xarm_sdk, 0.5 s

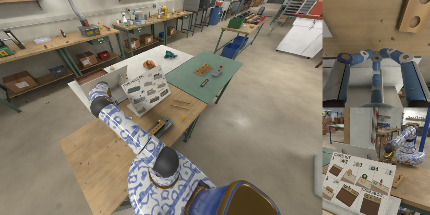R 708 -65 55, 16 -1 -99, 52 85 8, 18, tips 0 -16 146, 15 8 146, -15 9 146. Base. Camera -7 94 761, 44 -48 -76, -74 -68 0
arm.set_servo_cartesian([708.1, -65.3, 54.9, 175.6, 8.3, 147.9])
arm.set_gripper_position(106)
arm.move_thumb(0.0, -16.0, 145.6)
arm.move_index(15.4, 7.8, 145.7)
arm.move_middle(-14.7, 9.1, 146.0)
base.move(0.0, 0.0, 0.0)

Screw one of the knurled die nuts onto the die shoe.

arm.set_servo_cartesian([614.3, -75.9, 140.9, 180.1, 19.0, 172.0])
arm.set_gripper_position(19)
arm.move_thumb(0.0, -1.4, 138.5)
arm.move_index(-4.0, -0.9, 134.8)
arm.move_middle(3.3, -3.5, 134.4)
base.move(0.0, 0.1, 0.0)
